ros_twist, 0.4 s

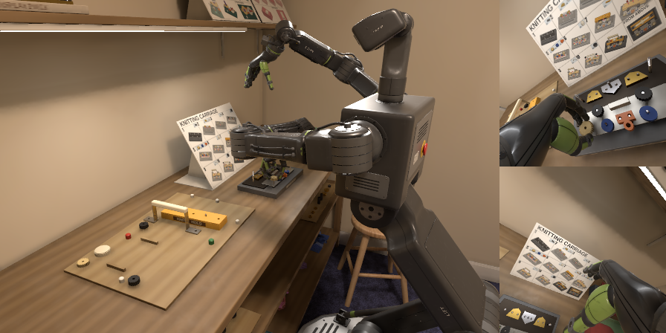R 563 -179 384, 0 0 -100, 100 0 0, 96, tips 15 -12 123, 21 106 124, 4 106 125, -13 107 122, -28 104 102. L 427 -83 67, 0 0 -100, -93 -37 0, 22, tips 16 -27 124, 24 -64 125, 6 -64 125, -10 -43 55, -22 -42 51. Base. Camera -200 917 574, 55 -75 -37, -81 -59 -1

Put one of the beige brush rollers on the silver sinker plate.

right_twist: {linear: {x: 0.000, y: 0.000, z: 0.000}, angular: {x: 0.00, y: 0.00, z: 0.00}}
right_gripper: {position: 0.096}
right_thumb: {thumb_x: 0.000, thumb_y: 0.000, thumb_z: 0.000}
right_index: {index_x: 0.000, index_y: 0.000, index_z: 0.000}
right_middle: {middle_x: 0.000, middle_y: 0.000, middle_z: 0.000}
right_ring: {ring_x: 0.000, ring_y: 0.000, ring_z: 0.000}
right_little: {little_x: 0.000, little_y: 0.000, little_z: 0.000}
left_twist: {linear: {x: 0.000, y: 0.001, z: -0.013}, angular: {x: 0.00, y: 0.00, z: 0.00}}
left_gripper: {position: 0.007}
left_thumb: {thumb_x: 0.000, thumb_y: 0.000, thumb_z: 0.000}
left_index: {index_x: 0.000, index_y: 0.000, index_z: 0.000}
left_middle: {middle_x: 0.000, middle_y: 0.000, middle_z: 0.000}
left_ring: {ring_x: 0.000, ring_y: 0.000, ring_z: 0.000}
left_little: {little_x: 0.000, little_y: 0.000, little_z: 0.000}
cmd_vel: {linear: {x: 0.000, y: 0.000}, angular: {z: 0.000}}
